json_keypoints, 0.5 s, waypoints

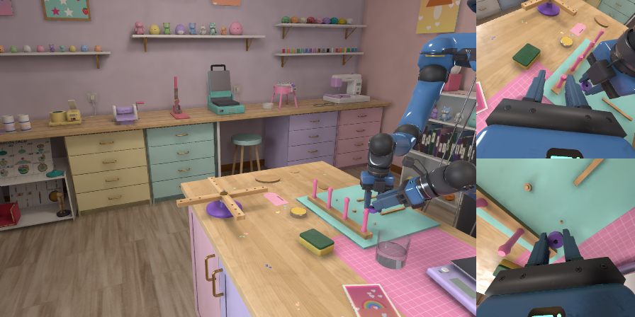R 620 81 79, 0 0 -100, -86 51 0, 29. L 686 169 153, 46 -68 -58, -83 -56 0, 40. Base. Camera 1385 828 594, -33 -89 -33, -94 35 -1
{"right": {"points": [620.3, 81.2, 199.1, 641.5, 68.7, 79.1, 598.9, 93.8, 79.1]}, "left": {"points": [631.3, 249.9, 222.1, 661.4, 151.8, 152.9, 711.3, 185.8, 152.8]}, "base": [0.0, 0.0, 0.000]}

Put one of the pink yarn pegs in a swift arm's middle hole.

{"right": {"points": [631.3, 67.8, 245.0, 641.1, 68.5, 125.0, 621.2, 67.2, 125.0]}, "left": {"points": [561.7, 217.4, 156.3, 623.9, 133.8, 89.6, 659.5, 182.4, 89.2]}, "base": [0.0, -0.2, 0.000]}
